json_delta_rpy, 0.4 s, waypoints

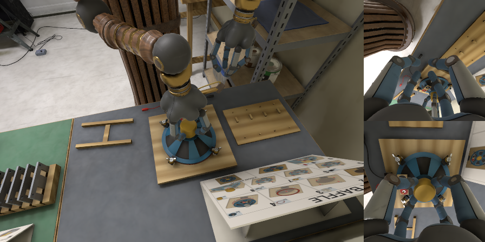R 565 -47 110, 6 10 -99, 57 -82 -5, 52, tips 0 -35 178, 35 2 178, -1 37 179, -37 0 178. L 400 190 148, 6 -16 -99, 40 91 -12, 35, tips 0 28 179, 27 0 179, 0 -27 179, -27 0 179. Base. Camera 860 -174 621, -53 18 -83, 39 92 -4

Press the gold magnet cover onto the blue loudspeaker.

{"right": {"position": {"x": 0.1, "y": 0.3, "z": -1.9}, "rotation": {"roll": -0.6, "pitch": 0.5, "yaw": -0.8}, "grip": 0.31, "thumb": {"thumb_x": 0.0, "thumb_y": -5.4, "thumb_z": -0.3}, "index": {"index_x": 4.8, "index_y": -0.5, "index_z": 0.2}, "middle": {"middle_x": 0.6, "middle_y": 4.9, "middle_z": -0.7}, "ring": {"ring_x": -4.1, "ring_y": 0.2, "ring_z": -0.5}}, "left": {"position": {"x": -1.1, "y": -0.4, "z": 1.1}, "thumb": {"thumb_x": 0.0, "thumb_y": -0.4, "thumb_z": 0.0}, "index": {"index_x": 0.7, "index_y": -0.5, "index_z": 0.4}, "middle": {"middle_x": 0.1, "middle_y": -0.1, "middle_z": 0.0}, "ring": {"ring_x": 0.2, "ring_y": 0.0, "ring_z": -0.1}}, "base": {"forward": 0.0, "left": 0.1, "turn_left": 0.0}}
